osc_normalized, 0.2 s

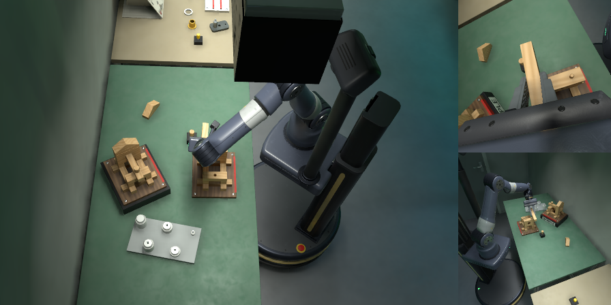R 305 361 184, 41 -54 -74, -83 -55 -6, 22. Base. Camera -203 1100 1620, 24 -45 -86, -81 -58 8

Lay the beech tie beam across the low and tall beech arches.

[-0.231, 0.162, -0.007, -0.021, 0.017, 0.014, 0.83, 0.000, 0.000, 0.000]
